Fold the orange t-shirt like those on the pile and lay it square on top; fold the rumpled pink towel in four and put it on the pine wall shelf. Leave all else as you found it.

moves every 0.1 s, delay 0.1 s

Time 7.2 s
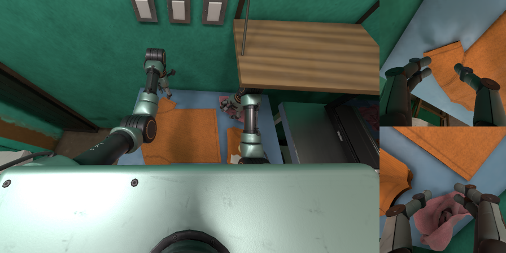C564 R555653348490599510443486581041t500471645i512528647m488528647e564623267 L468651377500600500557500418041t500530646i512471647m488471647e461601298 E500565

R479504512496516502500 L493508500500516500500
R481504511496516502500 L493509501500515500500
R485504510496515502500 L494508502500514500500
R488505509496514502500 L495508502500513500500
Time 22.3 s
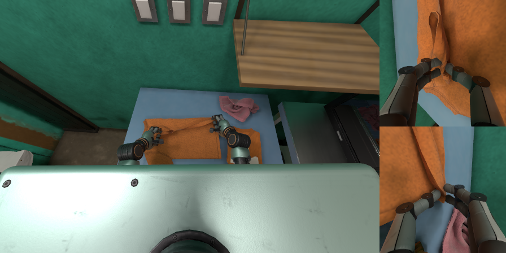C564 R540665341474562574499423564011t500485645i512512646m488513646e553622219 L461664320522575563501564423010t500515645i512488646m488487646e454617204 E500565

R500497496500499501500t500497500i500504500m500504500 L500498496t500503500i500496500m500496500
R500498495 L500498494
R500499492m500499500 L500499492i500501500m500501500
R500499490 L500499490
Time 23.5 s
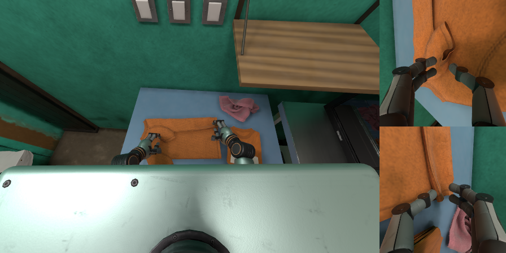C564 R540662330471562573499423564022t500480645i512519646m488519647e553618209 L462661309524574562501564423021t500520645i512481647m488481647e452610194 E500565

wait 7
R500500500
L500500500
R500500500e504496501 Le496496500
Re505492501 Le495492501
Re506488502 Le495488501
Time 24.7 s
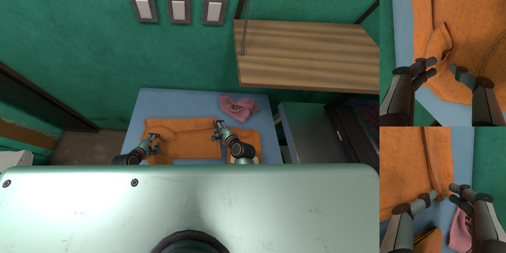C564 R540662330471562573499423564022t500480645i512519646m488519647e553617208 L462661309524574562501564423021t500520645i512481647m488481647e452610194 E500565

Re506486502 Le495486501
Re506486502 Le495486501
Re506486502 Le495486501
Re506486502 Le495486501
Re506486502 Le495486501
Re506486502 Le495486501
Re506486502 L500500500e495486501
Re506486502 Le495486501
Re506486502 Le495486501
Re506486502 Le495486501
Re506486502 Le495486501
Re506486502 Le495486501
Re506487502 Le495486501
Re506487502 Le495486501
Re506487502 Le495486501
Re506487502 Le495486501
Re506487502 Le495486501
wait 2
R500499500 L500499500
R500496500e500496500 L500495500e500496500
R500490500e500491500 L500490500e500490500
R500484500e500484500 L500485500e500484500
R500479500e500480500 L500480499e500480500
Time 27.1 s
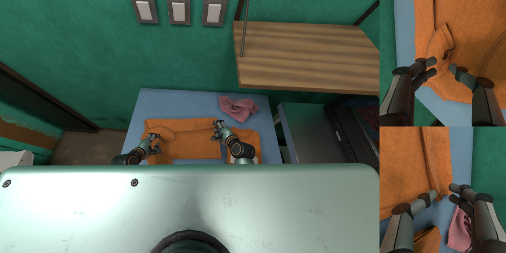C564 R540662330471562573499423564022t500480645i512519646m488519647e553617208 L462661309524574562501564423021t500520645i512481647m488481647e452610194 E500565

R500475500e499478500 L500474499e501478499
R500474499e499478499 L500473500e501478500
R500475499e499478499 L500475500e501479500
R500478500e500480500 L500478500e500480500
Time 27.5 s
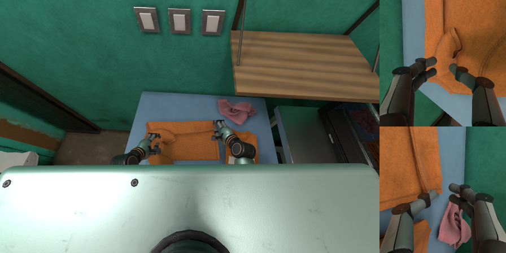C564 R540660330471562573499423564022t500480645i512519646m488519647e553617208 L462660309524574562501564423021t500520645i512481647m488481647e452610193 E500565

R500481500e501480500 L500481500e500480500
R500480500e501480500 L500481500e500480500
R500479500e500479500 L500479500e500479500
R500479500e500479500 L500478500e500479500
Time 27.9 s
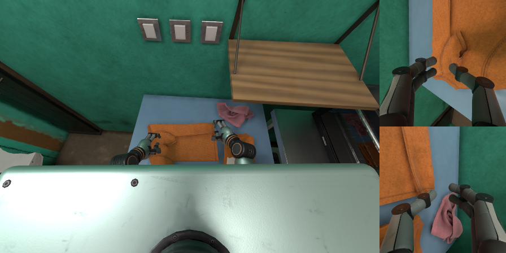C564 R540660330471562573499423564022t500480645i512519646m488519647e553617208 L462660309524574562501564423021t500520645i512481647m488481647e452610193 E500565

R500479500e501479500 L500479500e500479500
R500478500e500479500 L500479500e500479500
R500478500e500479500 L500478500e500479500
R500480500e501480500 L500479500e500479500
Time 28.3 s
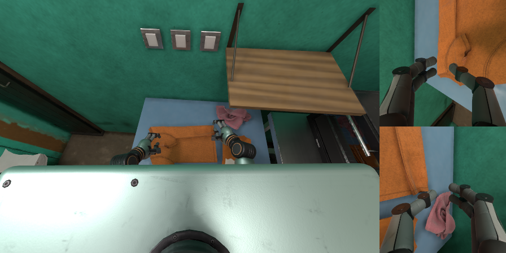C564 R540660330471562573499423564022t500480645i512519646m488519647e553617208 L462660309524574562501564423021t500520645i512481647m488481647e452610193 E500565

R500480500e501480500 L500479500e500479500
R500480500e501480500 L500480500e500479500
R500482500e501479500 L500483500e499479500
R500488500e502483500 L500489500e499483500
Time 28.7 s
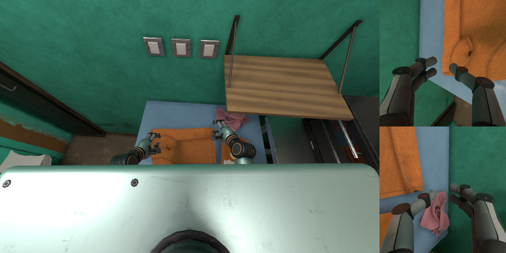C564 R540660330471562573499424564022t500480645i512519646m488519647e553617208 L461660309524574562501564423021t500520645i512481647m488481647e452610193 E500565

hold
hold
hold
L501498499
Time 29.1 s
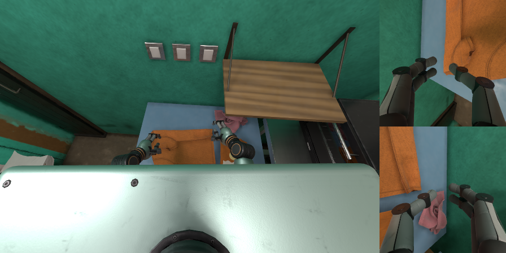C564 R540662330471562573499423564022t500480645i512519646m488519647e553618209 L461662309524574562501564423021t500520645i512481647m488481647e452610194 E500565

hold
R501499499t500496500i500504500m500504500 L500499499t500504500i500496500m500496500
R502502497498500500500t500493500i500506500m500506500 L500502497498500500500t500506500i500494500m500493500
R502506495496499501500t500494500m500506500 L500505493497500500500i500494500
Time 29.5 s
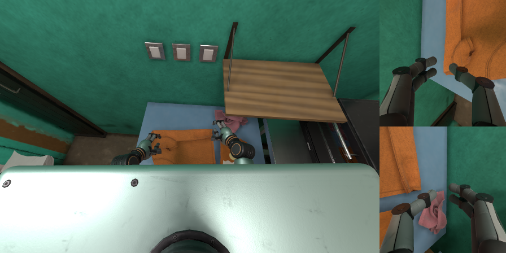C564 R540662330471562573499423564023t500480645i512519646m488519647e553617208 L462662308524574562501564423022t500521645i512481647m488481647e452610193 E500565

R503508494495498502500 L500508490496500500500m500496500
R503509493494498502500 L500509488495500501500
R503511492493499501500 L500510487494500501500
R502511491492499501500 L499512487493499501500
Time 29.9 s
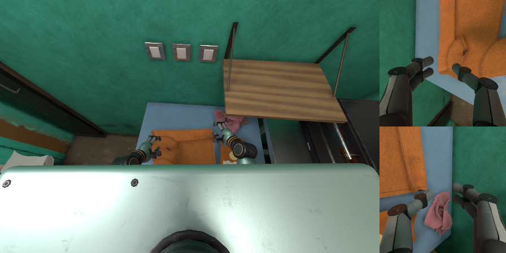C564 R541665327468566568499428570034t500474645i512525646m488525647e558618209 L462665304524578558501559419033t500526645i512475647m488475647e453609192 E500565

R501512489491499500500 L499514485492499501500
R500514487490500499500 L500515484492500501500
R500515484489501499500 L500518482491500501500
R500515482488501499500 L500519482490500500500
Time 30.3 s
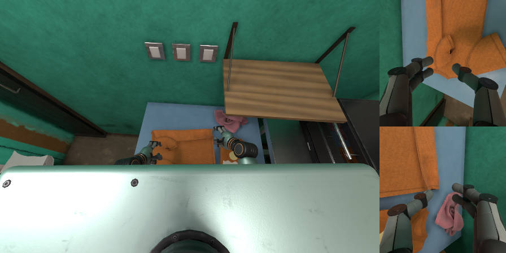C564 R542672322468575558498438579034t500474645i512525646m488525647e560619209 L461671298523584549501550413034t500526645i512475647m488475647e454608191 E500565

R500516479487501498500 L500521481489499501500
R500517479487501498500 L500522481489499501500
R500519478487501498500 L500523480489500501500
R499520479487501498500 L500523481489500501500
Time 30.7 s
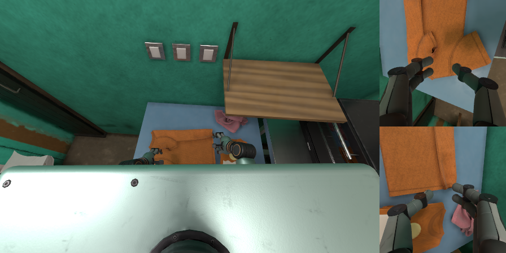C564 R542679313471585544499454589034t500474645i512525646m488525647e558618209 L462681289522591535502536407034t500526645i512475647m488475647e455609192 E500565

R499520480487501498500 L500522483490500501500
R499520482488501498500 L500522484491500502500
R500521484488501498500 L500522485492499503500
R500521487490500497500 L501519486493499502500
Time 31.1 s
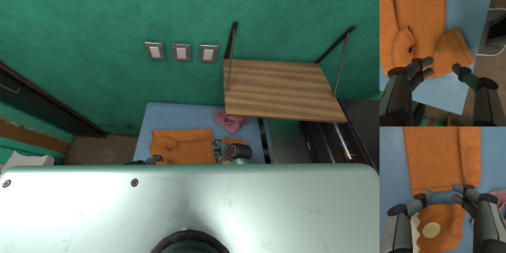C564 R542688304474593527499472596034t500474645i512525646m488525647e555619210 L462691281520596521501521402034t500526645i512475647m488475647e455610194 E500565

R500521488491500497500 L501517488494500502500
R499520489492501497500 L501516490495500502500
R500518491493501497500 L500515491495500501500
R500517492494500498500 L500513492496500501500
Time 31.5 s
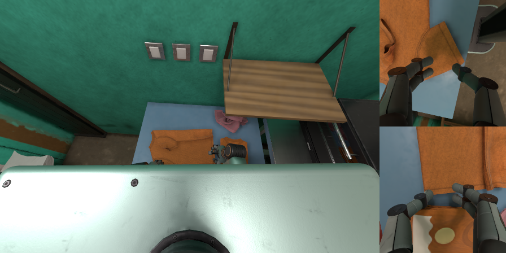C564 R542698298478597514499485599034t500474645i512525646m488525647e553620214 L462699275517598512501512401034t500526645i512475647m488475647e457611196 E500565

R500515493495500498500 L500512493496500501500
R500514493495500498500 L501510494496500501500
R500508496 L501506496498500501500
hold
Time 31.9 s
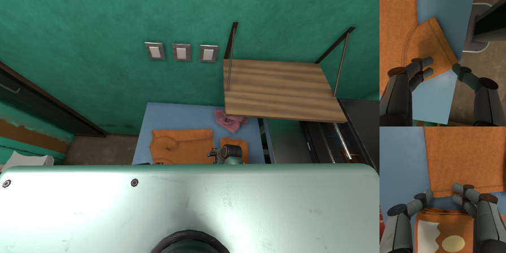C564 R542705295482598506499494600034t500474645i512525646m488525647e553621217 L462705272515599506501506400034t500526645i512475647m488475647e457612198 E500565

hold
hold
R500501500 L499501500
R499504500 L499503501
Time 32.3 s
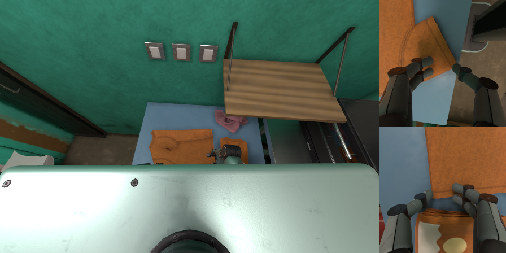C564 R542706295482598505499494600034t500474645i512525646m488525647e553621217 L462706272515599505501505400034t500526645i512475647m488475647e457612198 E500565

R499506501 L500506501
R499508502500500499500 L500508500500500501500
R499509502 L500509500
R499508501 L500507501
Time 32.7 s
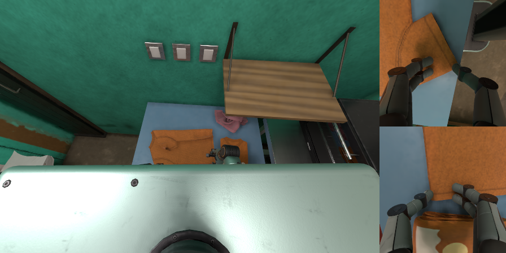C564 R542709295483598505499494600034t500474645i512525646m488525647e553622218 L462709272514599505501505400034t500526645i512475647m488475647e457613199 E500565

R499506501 L500505500
R499503501 L500503500
R499502500 L500502500
L501502500
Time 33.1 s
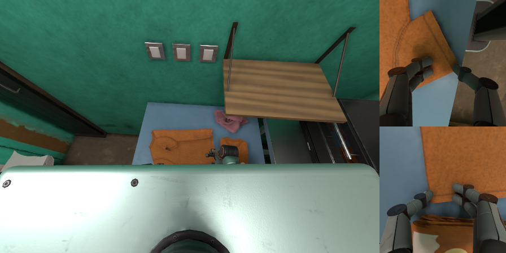C564 R541711296483598505499494600034t500474645i512525646m488524646e553622220 L462711272514599506501505400034t500526645i512475647m488475647e456614200 E500565

hold
Lt500501501
Rm500502501
Rt500500501 L500501500500499500500
hold
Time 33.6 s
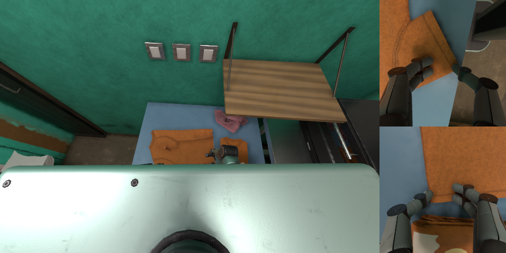C564 R541711296483598505499494600034t500474645i512525646m488524646e553622220 L462711273514599505501505400034t500526645i512475647m488475647e457614201 E500565

Lt500501501
Rm500502501
hold
Rm500502501 Lt500502501
Rt500505500i500495500m500496500 Lt500495500i500505500m500505500
Rm500495500
Rt500506500 Li500505500m500505500
R500502499t500506500i500495500m500495500 Lt500495500i500505500m500505500
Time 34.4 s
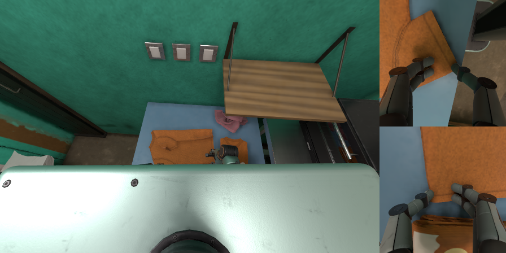C564 R541711296483598505499494600029t500476646i512522646m488523647e552622220 L462711273514599505502505400028t500523645i512478647m488477647e457614201 E500565

R500502499t500505500i500495500m500495500 Lt500495500i500505500m500505500
Rt500506500 Li500505500m500505500
Rt500506500i500495500m500496500 Lt500496500i500505500m500505500
Rt500505500i500495500m500496500 L501502499t500496500i500505500m500505500
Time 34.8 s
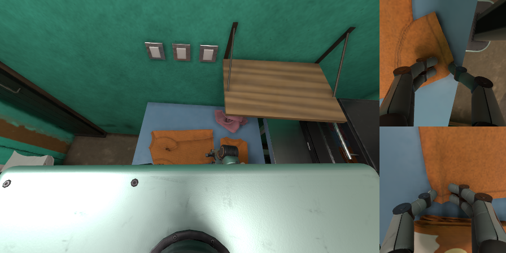C564 R541711296483598506499494600019t500482646i512517646m488519646e553622220 L462711273514599506502505400018t500518645i512483647m488482647e457614200 E500565

Rt500505500i500495500m500496500 Lt500496500i500505500m500505500
Rt500505500i500495500m500496501 Lt500496501i500506500m500505500
Rt500505500i500495500m500496501 Lt500496501i500506500m500505500
R500503498t500505500i500495500 Lt500496500i500506500m500505500
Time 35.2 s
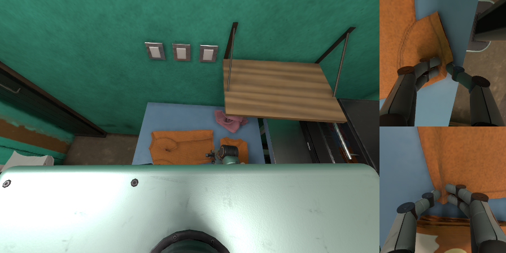C564 R541711296483598506499494600009t500488646i512512647m488515646e553622220 L462711273514599506502506400009t500513645i512489647m488486647e457614200 E500565

R500503498t500506500i500495500m500495500 Lt500495500i500506500m500505500
Rt500506500i500495500m500500501 L500502499t500495500i500506500m500506500
Rt500506499i500494500m500501500 Lt500495500i500506499
Rt500506499i500493499 Lt500495500i500506499m500505500
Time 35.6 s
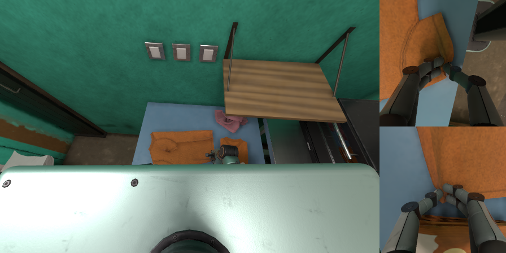C564 R541711296483598506499493600001t500492646i512508647m488513646e553622220 L462711273514599506502506400000t500509646i512494647m488490647e457614200 E500565

R500502498t500503499i500495499m500499500 Lt500498500m500506500
R500502498t500511495i500491495m500493498 Lt500499499
Rt500519489i500483491m500485495 L500502498t500494497i500506497m500504498
Rt500526484i500478488m500480492 Lt500484493i500513494m500510495
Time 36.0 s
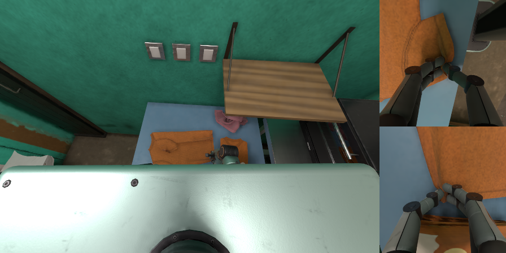C564 R541711296483598506499494600000t500494647i512507648m488513646e553622220 L462710273514599506502506400000t500509647i512495648m488494648e457614200 E500565

Lt500476487i500519490m500516491
R500502498 Lt500473485i500522488m500519490
hold
Lt500475485
R500503498 L500502499
hold
hold
R500502498
hold
hold
R500503498
hold
hold
R500502498
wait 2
R500501499497501500500 L500497499498501500500
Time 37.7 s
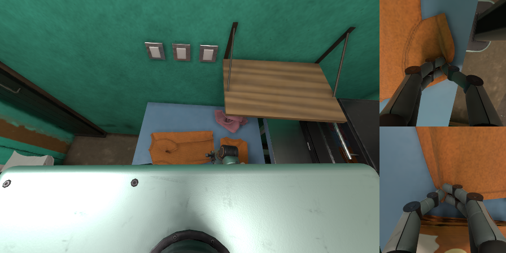C564 R541711296483598506499494600000t500495646i512507648m488511646e553622220 L462711273514599506502506400000t500506646i512496648m488494647e457614200 E500565

R500499499495501500500 L500491500496501499500
R500498500495500501500 L500487503496500499500
R500497501495500501500 L500485504496500499500
R500496502495500501500t500520489i500482492m500488495 L500485505496500498500
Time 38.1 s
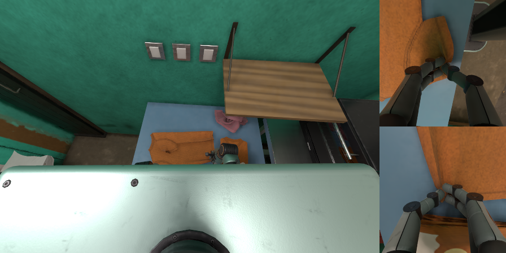C564 R541710296482598501499499600000t500495646i512507648m488510646e553623222 L462707273515599502501502400000t500506646i512496648m488494647e457614201 E500565

R501495502495500500500t500514493i500487494m500493497 L500484507496500498500
R501495503494500500500t500513494i500488495m500494498 L500484510496500498500
R500495504494500501500 L500484511496500499500
R500495505494500501500 L500484514496500499500
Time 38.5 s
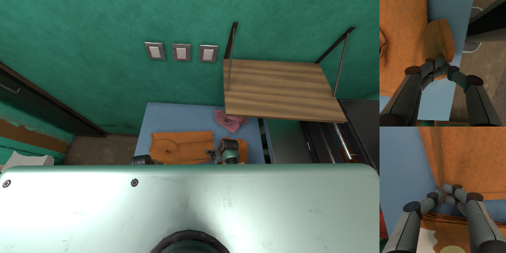C564 R541708297482598493499507600000t500495646i512507648m488511646e553624226 L462701276517598496501496400000t500506646i512496648m488494647e456616204 E500565

R500495506493500500500 L500484517495500499500
R500495507493500500500 L500484520495500500500
R500495507493500499500 L500485522495500501500
R500496508493500499500 L500487525495500501500
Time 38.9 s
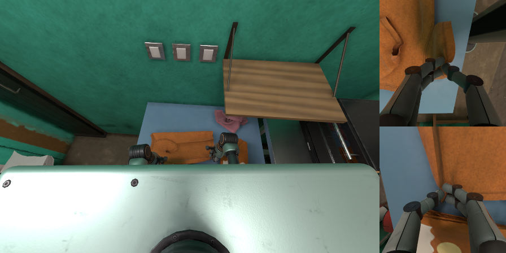C564 R541706299481597484499516599000t500495646i512507648m488511646e554625233 L462694283518598489501489401000t500506646i512496648m488494647e455620211 E500565

R499496509492500499500 L500489526494500501500
R500497509492500499500 L500491528494500502500
R500497509492499499500 L501494530494501502500
R500498509492499499500 L501497530494501501500
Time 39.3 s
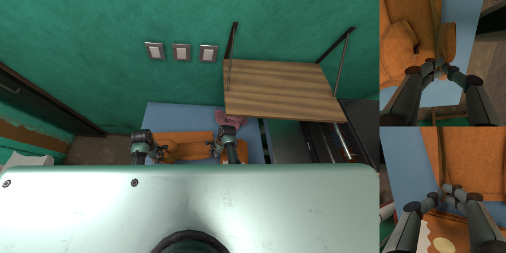C564 R541705302483595472500528596000t500495646i512507648m488511646e554626243 L462689294516597481501480402000t500506646i512496648m488494647e456625226 E500565

R500498509492500499500 L500499529495500501500
R500499509492500499500 L500503529495500502500
R500500508493499499500 L500505527495500502500
R500501508493499499500 L501507525495501502500
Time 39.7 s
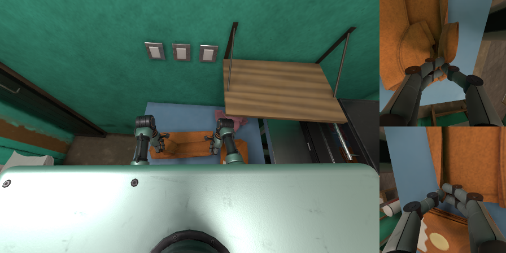C564 R541704306485591461499540592000t500495646i512507648m488511646e555626254 L462689307514595472501472404000t500506646i512496648m488494647e455626244 E500565

R500501507493500498500 L500509522495501502500
R500502506493500498500 L500511520495501502500
R500502505494499499500 L500513517496500502500
R500502504494499499500 L500513514497500502500
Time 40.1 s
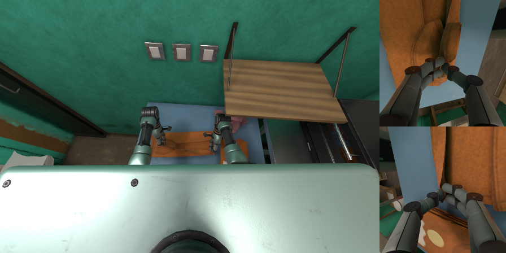C564 R541705309487586451500549587000t500495646i512507648m488511646e555624265 L462693317511593464501464407000t500506646i512496648m488494647e454624259 E500565

R500503503494499499500 L500513511497501502500
R501503503495499499500 L500513509496501502500
R501503502496499499500 L500513507497500501500
R500503501495500499500 L500513505497500501500
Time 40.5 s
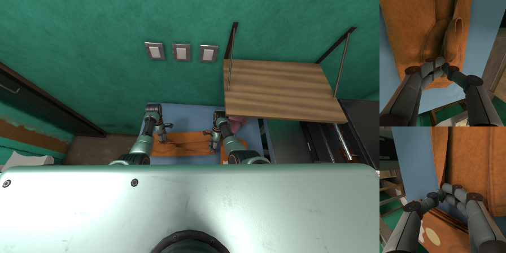C564 R541707311489582443499557582000t500495646i512507648m488511646e555620274 L462699322508591458501458409000t500506646i512496648m488494647e454621271 E500565

R500502500495500499500 L500513503497501501500
R500502501496499499500 L500512502497501501500
R500502500497499499500 L500511501498501501500
L500506500499500501500
